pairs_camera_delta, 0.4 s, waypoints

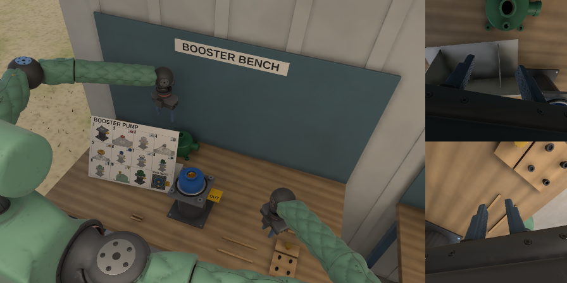R 215 346 1274, -12 69 71, 47 67 -57, 30. L -214 -118 1510, -4 72 70, 85 39 -35, 68. Base. Camera 1997, 4 -71 -70

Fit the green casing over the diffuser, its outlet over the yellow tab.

R: position x=+96 y=+86 z=-14 rotation rx=-3.5 ry=+16.7 rz=+10.0 | L: position x=+48 y=+51 z=+144 rotation rx=+0.2 ry=+2.6 rz=+2.0
